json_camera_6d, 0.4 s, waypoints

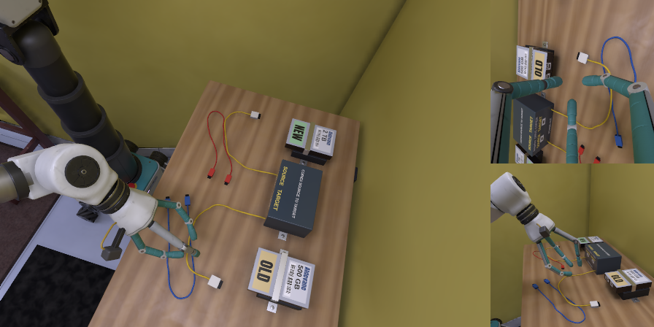R -122 182 616, 47 59 65, -67 -24 71, 36, tips 0 -24 200, 21 12 200, -21 12 200. Camera 781, 8 -48 -87
{"arm": {"position": [-0.122, 0.182, 0.616], "rotation": [-0.576, 0.767, -0.281, -0.666, -0.241, 0.706], "gripper": 0.036, "thumb": [0.000, -0.024, 0.200], "index": [0.021, 0.012, 0.200], "middle": [-0.021, 0.012, 0.200]}}

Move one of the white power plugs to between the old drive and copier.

{"arm": {"position": [-0.134, 0.200, 0.607], "rotation": [-0.438, 0.777, -0.452, -0.753, -0.043, 0.656], "gripper": 0.036, "thumb": [0.000, -0.024, 0.200], "index": [0.022, 0.012, 0.200], "middle": [-0.022, 0.012, 0.200]}}
